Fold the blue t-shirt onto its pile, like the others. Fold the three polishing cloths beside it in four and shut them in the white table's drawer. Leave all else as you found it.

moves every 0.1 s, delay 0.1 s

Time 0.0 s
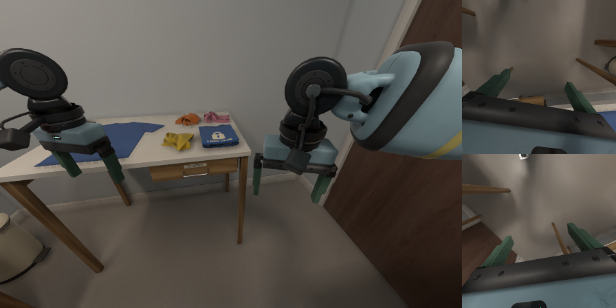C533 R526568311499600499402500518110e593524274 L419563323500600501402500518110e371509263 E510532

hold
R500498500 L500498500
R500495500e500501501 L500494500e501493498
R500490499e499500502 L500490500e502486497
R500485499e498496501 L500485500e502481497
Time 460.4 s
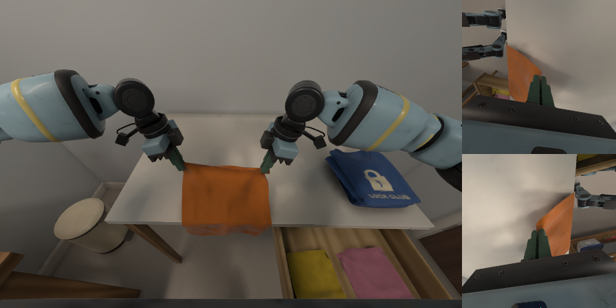C546 R522597325476597493500492400002e603551291 L462594327526596492502508600002e386538286 E500546

R500511524499500500500 L500513524499500500500e513504509
R500511524499500500500 L500512524499500500500
R500511524 L500512525
R501511524 L500512525
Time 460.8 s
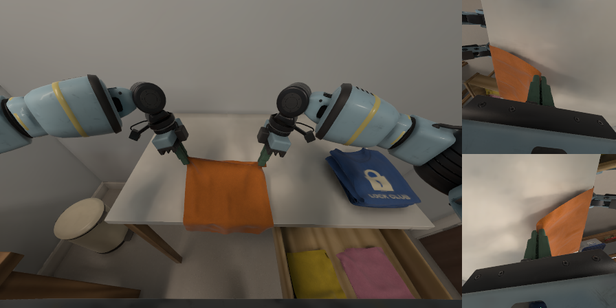C546 R522602336476596490501490400002e597553294 L463599338526596490502510599002e392541290 E500546

R501510525e484501507 L500512525
R500510525e483499507 L500511525
R500510526 L500511525
R501509526 L500511526
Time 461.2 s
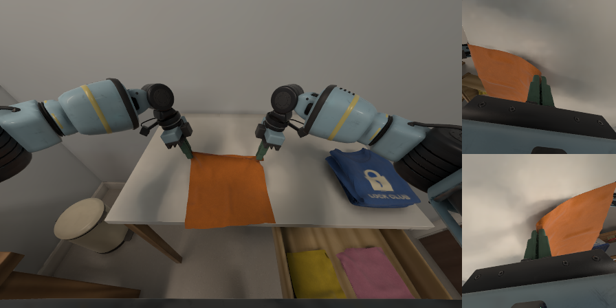C546 R522607346476596490501490401002e590555297 L463604349526596489502510599002e400545295 E500546

R501509526 L500511527
R500509526 L500510526
R500509526 L500510526
R500508526 L500509526
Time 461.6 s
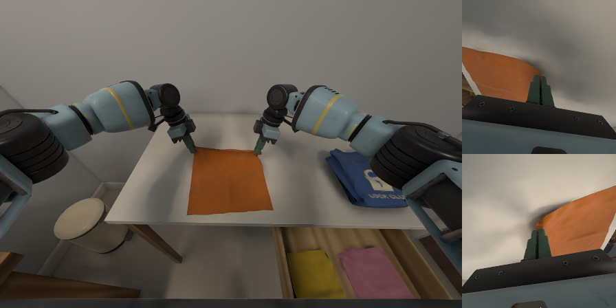C546 R522611358475596490501490401002e580556300 L463609361527596489502510599002e411549299 E500546

R501506522 L500508521
R501504515 L500505515
R501501507 L499502508
R500500502
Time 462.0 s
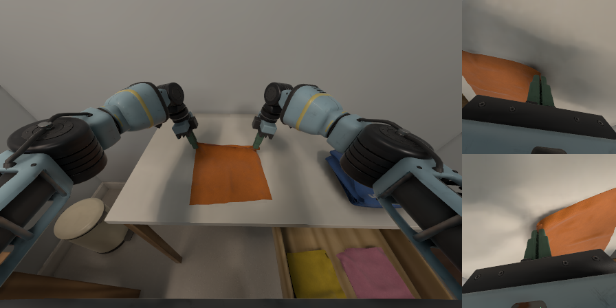C546 R522614367475596490501490401002e567556302 L463612370527596489502510599002e426553302 E500546

hold
L500500500
hold
R501499499 L500498498
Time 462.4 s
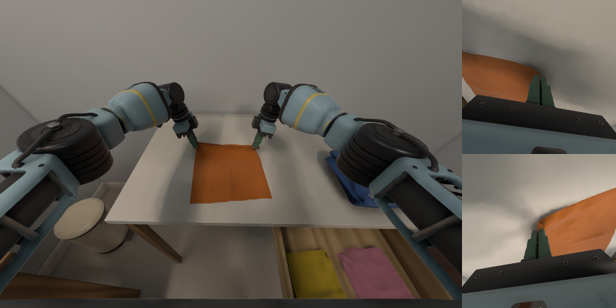C546 R522614368475596490501490400002e566556302 L463612370526596490502510599002e427553302 E500546

R501497497501499499500 L500495495501499500500
R501494494502498499500 L501491492502498500500e474488496
R501492491503498500500 L501488488503497500500
R502491490503498500500 L501487486503497500500
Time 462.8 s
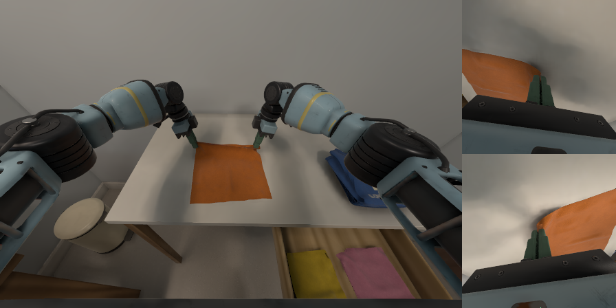C546 R523612366477597492502492400002e570556302 L463610368526596493500508600002e421551301 E500546

R502490490503498500500 L501487485503497500500
R502490490504498500500e522494496 L501487485503497501500
R502491489504498500500e521493496 L502488485503497500500
R502491488503498500500 L502488485503497500500
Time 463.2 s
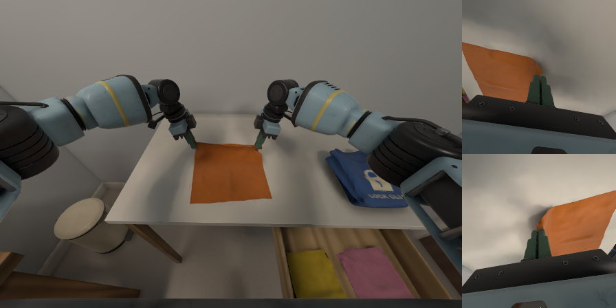C546 R523608361477597497505498400002e580555300 L464604361526597499495502600002e408545298 E500546

R501491488504499500500 L501488485504498500500
R501491489505500501500 L501487486505499500500
R501491488504500501500 L501488485504499500500
R501490488504500500500 L501488485504499501500
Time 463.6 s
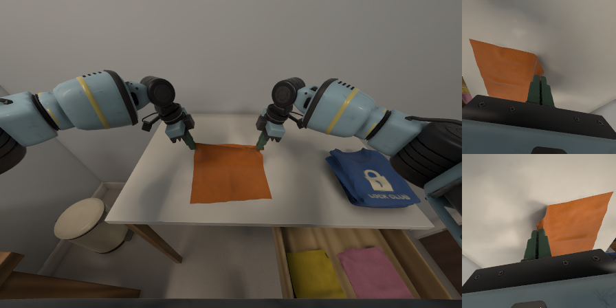C546 R524604356476597503506505400002e589553298 L464599355526596507492495600002e400541294 E500546

R501490487505501500500 L501489485505500501500e486489491
R501492486505501501500 L501491484505500500500e485490490
R501494486506500501500 L500493483505499500500e485492490
R501498486506500500500 L501497482506499500500e487493491
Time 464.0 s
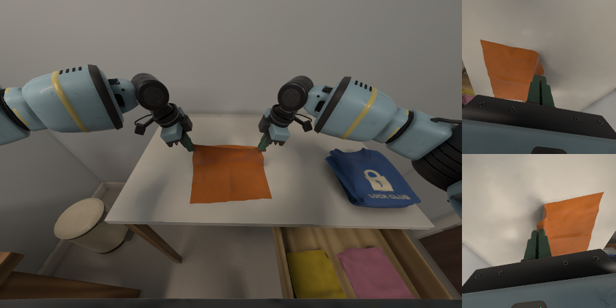C546 R524600350475596511505513401002e596551295 L465594347525596514491488599002e393537290 E500546

R501502486505501500500 L501501482506499500500
R501506486505501500500 L501506483506499501500
R501509487506501500500 L501509484506500501500
R501509487506500500500 L501510485505500500500
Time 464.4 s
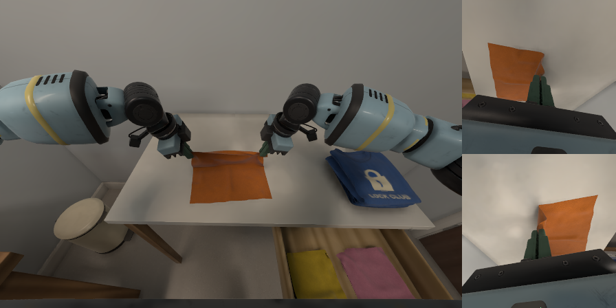C546 R525601344475595520504522403002e603552291 L465596340524594524490478597002e388534286 E500546

R501509487505500501500e512502492 L501510485505499500500
R501510488505501501500 L501511485505499500500
R501510488505501500500 L502511485505500500500
R501511488504500500500 L501513485505500501500
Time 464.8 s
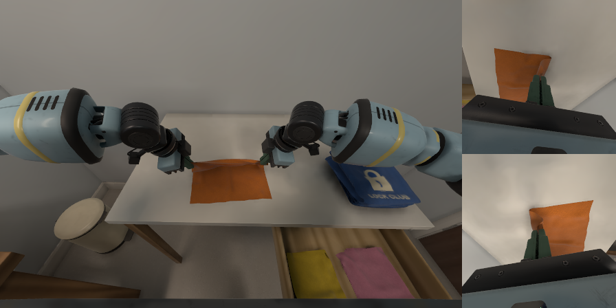C546 R525606339474592529503530405002e608554288 L466601333523592531489470595002e385536284 E500546

R501511488504500500500 L501513486504499501500
R501510489504501500500 L501511488503499500500
R501507492 L500508491503500500500
R500504496501500500500 L500505494502500500500
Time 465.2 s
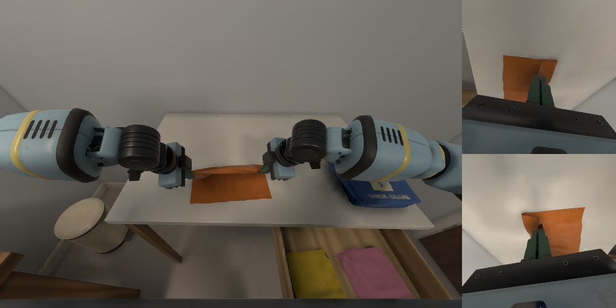C546 R525610334474590535502536407002e611556286 L466606328522590537488465593002e383539283 E500546

hold
R500501500
hold
hold
R500501499501500500500 L500501499
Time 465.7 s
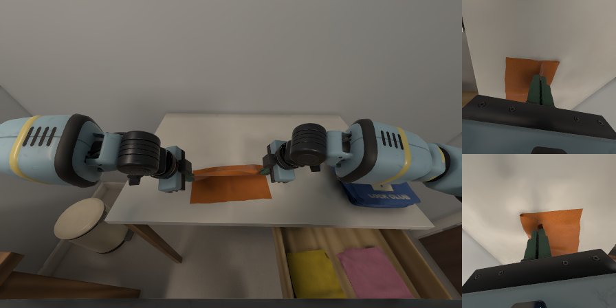C546 R525611333474590535502537407002e612557285 L466607327522590538488463592002e383540283 E500546

R501502498 L500503498501500500500
R501504495502500500500 L500506495502500500500
R501505493 L500507493503500500500
R501506492502500501500 L500507492503499500500
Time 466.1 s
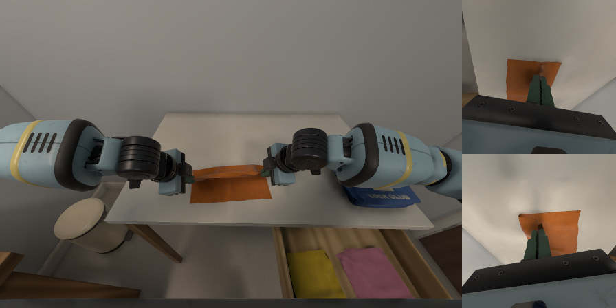C546 R526612331474589537502539408002e612558284 L467608325522589540488462592002e382541283 E500546

R500506493503501501500 L500508492503499501500e500501501
R500507493503501500500 L500508492503500501500
R501507493503500500500 L500507492503500500500
R501507492503500500500 L500508491503500500500
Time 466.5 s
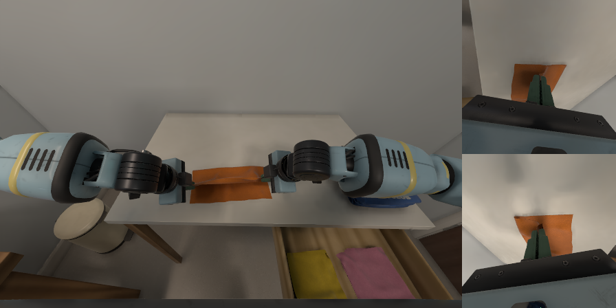C546 R526614328474587541501543410002e614560283 L467611321522587544488457590002e382542283 E500546

R501507492503500500500 L500507491503500500500
R501506493503500500500 L500507492503499500500
R501506493504501500500e503502497 L501507492503499500500
R501506493503501500500 L501506493503500500500
